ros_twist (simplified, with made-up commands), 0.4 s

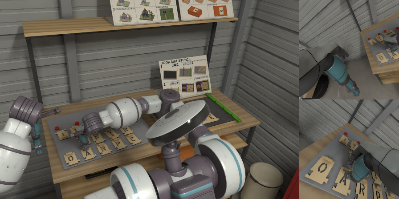R 641 238 49, 0 -1 -100, 100 5 0, 23, tips 21 36 153, 30 80 155, 6 80 154. L 455 476 303, 0 1 -100, -97 -26 0, 119, tips 21 14 152, 30 -130 154, 6 -130 154. Base. Camera -449 439 1021, 75 -40 -53, -44 -90 6

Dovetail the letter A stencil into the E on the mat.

right_twist: {linear: {x: 0.001, y: -0.001, z: -0.035}, angular: {x: 0.00, y: 0.00, z: 0.00}}
right_gripper: {position: 0.023}
right_thumb: {thumb_x: 0.000, thumb_y: 0.000, thumb_z: 0.000}
right_index: {index_x: 0.000, index_y: 0.000, index_z: 0.000}
right_middle: {middle_x: 0.000, middle_y: 0.000, middle_z: 0.000}
left_twist: {linear: {x: 0.000, y: 0.000, z: 0.000}, angular: {x: 0.00, y: 0.00, z: 0.00}}
left_gripper: {position: 0.119}
left_thumb: {thumb_x: 0.000, thumb_y: 0.000, thumb_z: 0.000}
left_index: {index_x: 0.000, index_y: 0.000, index_z: 0.000}
left_middle: {middle_x: 0.000, middle_y: 0.000, middle_z: 0.000}
cmd_vel: {linear: {x: 0.000, y: 0.000}, angular: {z: 0.000}}
